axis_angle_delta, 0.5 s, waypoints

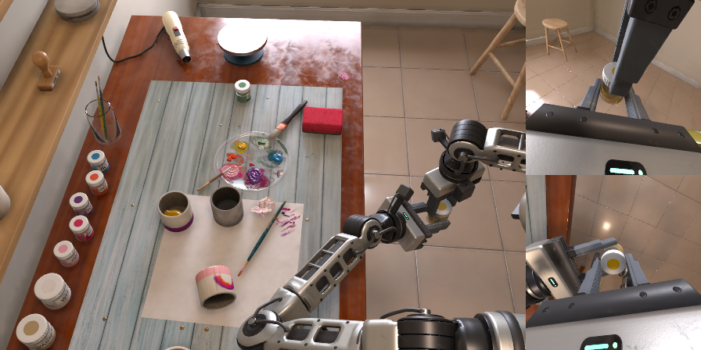R 442 119 159, 0 0 -100, 54 -84 0, 42. L 440 121 118, 47 -80 -37, -87 -50 0, 41. Camera -223 395 1138, 59 9 -80, 10 -99 -4

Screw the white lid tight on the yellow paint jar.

right position: 0.0 0.0 -0.4; rotation: 0.00 0.00 -1.00 16.2; gripper: 3.2
left position: 0.0 0.0 0.0; rotation: 0.58 -0.51 0.63 0.3; gripper: 3.1
